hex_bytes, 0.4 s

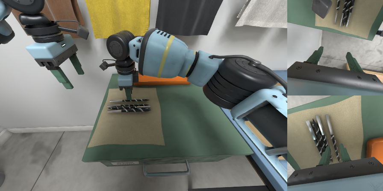R -65 306 313, 0 100 -1, -4 1 100, 29. L -243 194 283, 0 100 1, 2 1 -100, 74. Base. Head 0 45. Camera 1153, 0 71 71, 100 0 0

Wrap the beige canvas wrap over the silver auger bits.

6BB91978B7FF80180FAE2A235F79957EF80080873D800800800800800
